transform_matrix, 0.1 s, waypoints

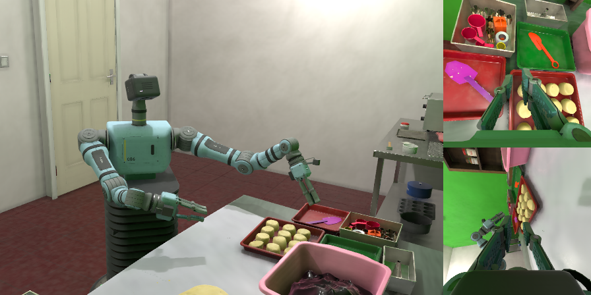R 552 157 145, 15 95 -26, -4 -25 -97, 23. L 504 623 147, 53 29 -80, 71 -67 23, 18. Camera 1887 -175 781, -92 28 -27, 27 96 4
right matrix: 0.987 -0.042 0.153 0.552 -0.158 -0.254 0.954 0.157 -0.001 -0.966 -0.258 0.145; gripper: 0.023
left matrix: 0.466 0.710 0.528 0.504 0.686 -0.667 0.292 0.623 0.559 0.226 -0.798 0.147; gripper: 0.018

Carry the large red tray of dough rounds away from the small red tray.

right matrix: 0.987 -0.042 0.153 0.552 -0.159 -0.255 0.954 0.157 -0.001 -0.966 -0.258 0.088
left matrix: 0.466 0.710 0.528 0.504 0.686 -0.667 0.292 0.623 0.559 0.226 -0.798 0.089
